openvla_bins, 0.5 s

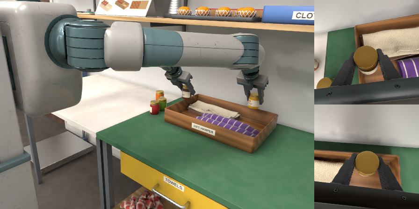R 488 -23 1199, 38 62 68, 71 27 -65, 51. L 167 -71 1292, 45 48 75, 75 26 -61, 51. Base. Camera 529, 3 -93 -36

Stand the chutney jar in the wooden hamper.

134 133 127 128 129 130 90 133 133 125 128 128 128 90 128 128 128
